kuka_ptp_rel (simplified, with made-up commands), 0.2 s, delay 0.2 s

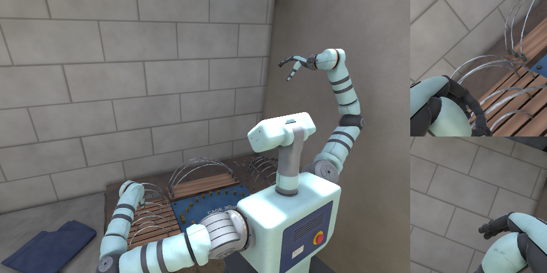R joints 137 98 -60 90 -118 99 -160, 378 -351 688, 62 35 -70, 78 -28 55, 81, tips 13 -10 103, 18 89 104, 3 90 105. L joints 29 72 -17 109 88 -71 44, 506 331 129, 5 -14 -99, -98 20 -8, 0, tips 15 -33 89, 16 -43 91, 5 -37 60. Torso joints 290. Base. Camera -331 513 827, 78 -48 -40, -53 -85 0

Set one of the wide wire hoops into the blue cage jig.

R: PTP_REL {A1 0.07, A2 -0.05, A3 0.00, A4 -0.09, A5 -0.05, A6 0.08, A7 -0.07}
L: PTP_REL {A1 2.26, A2 1.62, A3 0.62, A4 0.27, A5 3.23, A6 -2.42, A7 1.25}
L: SET_middle({middle_x 0.0, middle_y 0.0, middle_z -1.4})
